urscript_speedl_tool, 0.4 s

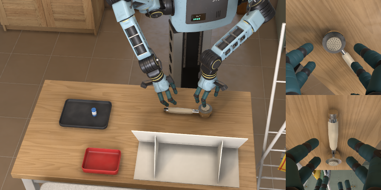R 76 1465 1341, 42 91 -5, 11 0 99, 46, tips 19 -31 131, 19 31 131, -19 31 131, -19 -31 131. L 230 1448 1323, 0 100 0, -68 0 -74, 65, tips 19 41 131, 19 -41 131, -19 -40 131, -19 40 131. Base. Camera 1562, -2 73 68, 100 3 0

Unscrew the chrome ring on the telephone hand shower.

speedl(in_tool([0.003, 0.002, 0.009, 0.00, 0.00, 0.00]), a=5) # right
rq_move(150) # right
set_thumb([0.000, 0.000, 0.000]) # right
set_index([0.000, 0.000, 0.000]) # right
set_middle([0.000, 0.000, 0.000]) # right
set_ring([0.000, 0.000, 0.000]) # right
speedl(in_tool([-0.001, -0.001, 0.009, 0.00, 0.00, 0.00]), a=5) # left
rq_move(105) # left
set_thumb([0.000, 0.000, 0.000]) # left
set_index([0.000, 0.000, 0.000]) # left
set_middle([0.000, 0.000, 0.000]) # left
set_ring([0.000, 0.000, 0.000]) # left
set_base([0.000, 0.000, 0.000])
